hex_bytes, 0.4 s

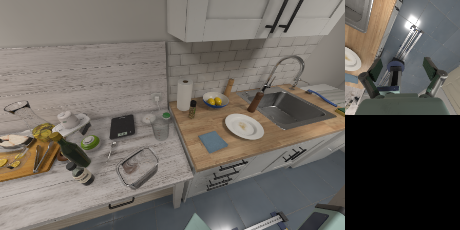R 910 328 347, 0 100 0, 73 0 -68, 96. Base. Camera 600, 0 66 75, 100 0 0

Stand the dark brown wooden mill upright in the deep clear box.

800800800800800800001CE74F79B2
